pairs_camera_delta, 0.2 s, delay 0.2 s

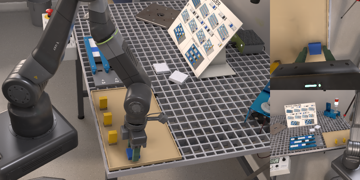R -6 203 1144, -6 77 63, 24 63 -74, 52. Camera 1771, 6 -77 -63

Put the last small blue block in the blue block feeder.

position x=-1 y=+5 z=+3
